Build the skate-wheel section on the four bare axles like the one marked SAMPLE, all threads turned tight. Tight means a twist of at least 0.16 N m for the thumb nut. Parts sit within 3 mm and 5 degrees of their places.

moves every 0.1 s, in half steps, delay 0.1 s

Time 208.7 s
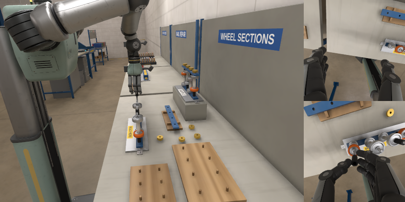C521 R477576489498600496490496401013t500485645i523514646m500515647r477512646e488473425 L470547557500600500517500401126t500576645i523426647m500426647r477426647e408457593

R497530497503500497500
R499544497508500497500
R499544497
R499534497
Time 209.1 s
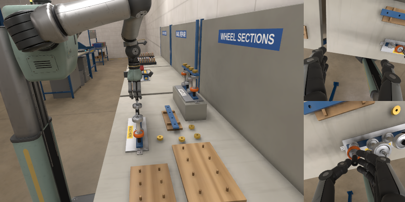C521 R477585489500600499490499401013t500485645i523514646m500515647r477512646e490478425 L470547557500600500517500401126t500576645i523426647m500426647r477426647e408457593

R498518499503498499500
Rt500501500m500499500
hold
hold
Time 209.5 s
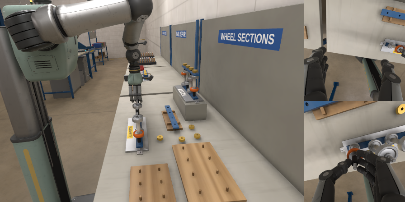C521 R477587489500600500491500400013t500485645i523514646m500515647r477512646e490480425 L470547557500600500517500401126t500576645i523426647m500426647r477426647e408457593

hold
R499498497t500500499m500499500
Rt500499500m500500499
Ri500501500m500501500r500501500
R497496497t500499500i500502500r500502500
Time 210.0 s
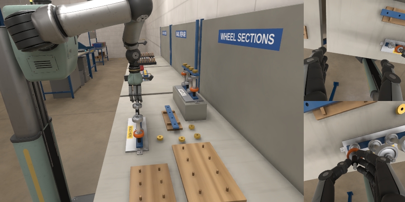C521 R477587489500600500491500400014t500484645i523514646m500516647r477513646e490480425 L470547557500600500517500401126t500576645i523426647m500426647r477426647e408457593

R497488497t500498500m500502500
R499460497t500496500i500504500m500504500r500504500
R505434498500504500500t500493500i500507500m500507500r500507500
R526434500500518500500t500490500i500510500m500509500r500510500e492460488
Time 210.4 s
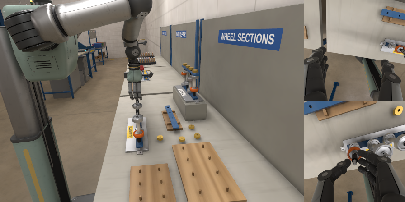C521 R478579489500600500489500401021t500481645i523518646m500519647r477516646e489475423 L470547557500600500517500401126t500576645i523426647m500426647r477426647e408457593

R552454500500536500500t500489500i500512501m500511500r500512501
R571498501500556500500t500488500i500512501m500511500r500513501
R579542502500572500500t500487500i500512500m500512500r500513500
R581566503500584500500m500508500
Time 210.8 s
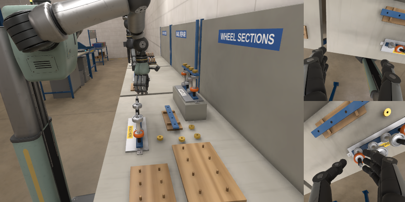C521 R492578490500600500452500412046t500469645i523531647m500532647r477531647e490477422 L470547557500600500517500401126t500576645i523426647m500426647r477426647e408457593

R578570504500594500500m500504500
R573568502501592498500
R571568501501586498500r500501500
R566562501503570499500
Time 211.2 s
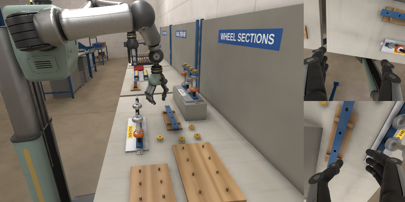C521 R509594491499600499407499463055t500463645i523536647m500536647r477536646e491492426 L470547557500600500517500401126t500576645i523426647m500426647r477426647e408457593

R562552502501552498500
R558538500501534498500
R547526502501520498500
R526514500501510498500
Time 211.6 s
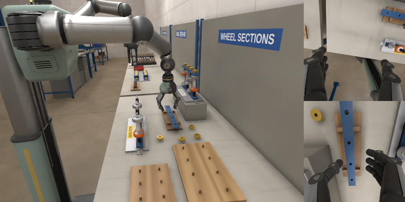C521 R522603492499600500400499491056t500462645i523536647m500536647r477536646e489501432 L470547557500600500517500401126t500576645i523426647m500426647r477426647e408457593

hold
hold
hold
R499498497
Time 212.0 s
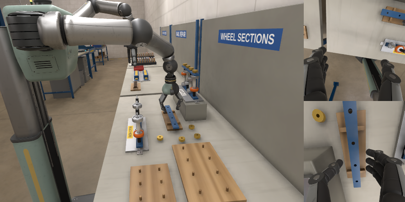C521 R523604492500600500400500493056t500462645i523536647m500536647r477536646e489502433 L470547557500600500517500401126t500576645i523426647m500426647r477426647e408457593

hold
R499510497t500504500i500497500m500496500r500497500
R499532497t500507500i500493500m500493500r500493500
R499544497t500511500i500490500m500490500r500490500
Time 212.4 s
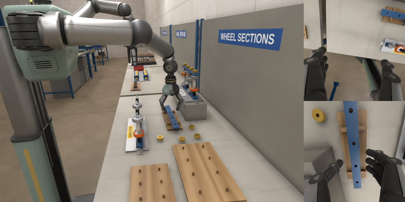C521 R524607492500600500400500492051t500465645i523534647m500533647r477534646e488504434 L470547557500600500517500401126t500576645i523426647m500426647r477426647e408457593

R499538497t500512500i500488500m500488500r500488500
R497524497t500512500i500488500m500489500r500489500
R497512497t500509497i500496499m500495498r500496499
R497504497t500519493i500491498m500490497r500491498
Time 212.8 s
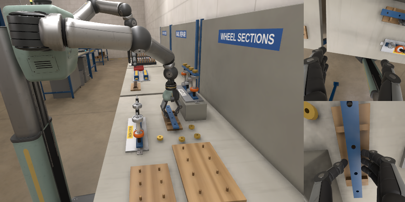C521 R524614492500600500400500492028t500477645i523522647m500522647r477522646e487508435 L470547557500600500517500401126t500576645i523426647m500426647r477426647e408457593

Rt500523490i500489496m500488496r500489496
Rt500526487i500486495m500485495r500486495
Rt500527487i500485495m500484495r500485495
R497496497t500528486i500483494m500482494r500483494
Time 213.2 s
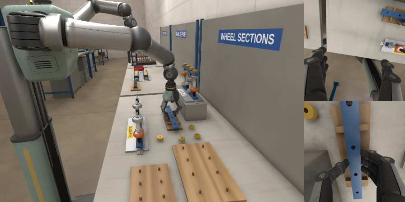C521 R524614492500600500400500492024t500480643i523521646m500521646r477521646e487509435 L470547557500600500517500401126t500576645i523426647m500426647r477426647e408457593

R497492497t500528486
R499482497
R499468497
R490448492
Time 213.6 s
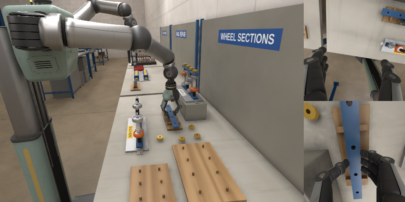C521 R524611492500600500400500492024t500480643i523521646m500521646r477521646e488506434 L470547557500600500517500401126t500576645i523426647m500426647r477426647e408457593

R476422479
R461414464e522436440
R447420455e520430430
R435430447e513432427
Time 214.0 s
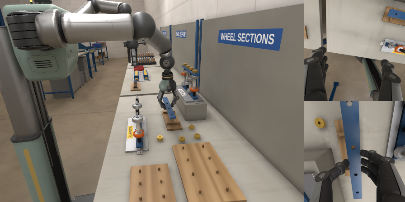C521 R516594486501600500400501492024t500480643i523521646m500521646r477521646e493493421 L470546557500600500517500401126t500576645i523426647m500426647r477426647e408456593

R430438443500500500500e505436435
R427444440e499438439
R424450438e496450436
R426458439e495468438
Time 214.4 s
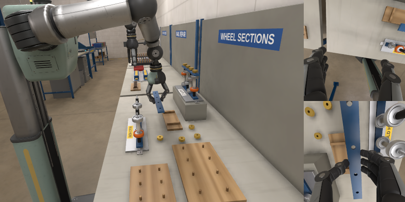C521 R501582473501600500400501492024t500480643i523521646m500521646r477521646e493480405 L470547557500600500517500401126t500576645i523426647m500426647r477426647e408457593

R433464442e494472446
R442476450e490462461
R448488457t500527487e490468472
R461494469
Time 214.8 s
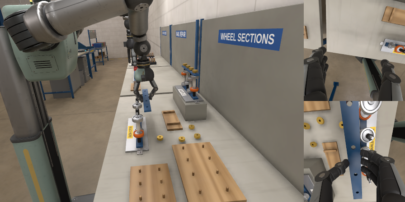C521 R488577462501600500400501493024t500480643i523521646m500521646r477521646e491473396 L470547557500600500517500401126t500576645i523426647m500426647r477426647e408457593

hold
R495498496
hold
hold
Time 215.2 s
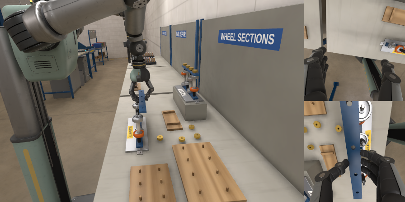C521 R485577461500600500400500493024t500480643i523521646m500521646r477521646e491473394 L470547557500600500517500401126t500576645i523426647m500426647r477426647e408457593

R478502495
R461506495
R466510494500498500500
R480512496
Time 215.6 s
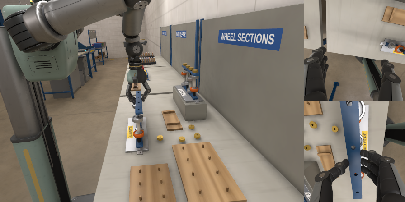C521 R480578460500600500400500492024t500479643i523521646m500521646r477521646e491474395 L470547557500600500517500401126t500576645i523426647m500426647r477426647e408457593

R491512496
R499508497
R501510498
R499512497
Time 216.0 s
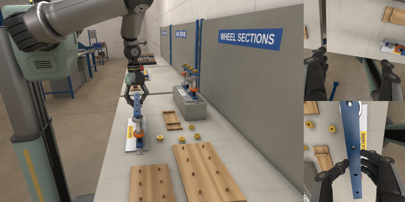C521 R479581460500600500400500492024t500479643i523521646m500521646r477521646e492476396 L470547557500600500517500401126t500576645i523426647m500426647r477426647e408457593

R497514497
R496514498
hold
R499500497
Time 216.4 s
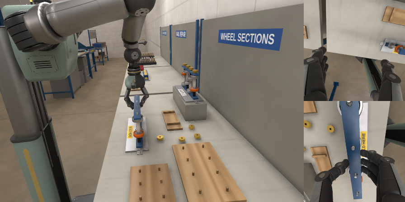C521 R479584460500600500400500492024t500479643i523521646m500521646r477521646e492478396 L470547557500600500517500401126t500576645i523426647m500426647r477426647e408457593

hold
hold
Rt500514495i500491498m500491498r500491498
Rt500501500i500499500m500499500r500499500
Rt500499500i500501500m500501500r500501500
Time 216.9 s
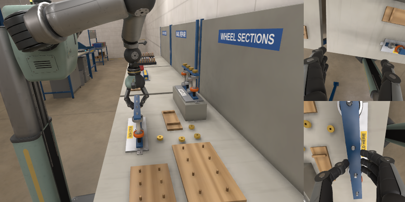C521 R479584460500600500400500492025t500479644i523521646m500521646r477521646e492478396 L470547557500600500517500401126t500576645i523426647m500426647r477426647e408457593

R499500497
R499498497t500500499i500501500m500501500r500501500
R499490497i500501500m500501500r500501500
R502464496t500496500i500505500m500505500r500505500
